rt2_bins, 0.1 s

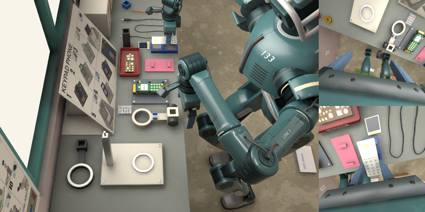R 345 -331 75, 1 0 -100, -16 -99 0, 42. L 392 140 238, 0 0 -100, 0 -100 0, 110. Base. Camera 619 741 1177, -13 -55 -82, -98 18 3

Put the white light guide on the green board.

0 136 144 131 128 128 128 167 128 128 128 128 128 128 0 128 128 128
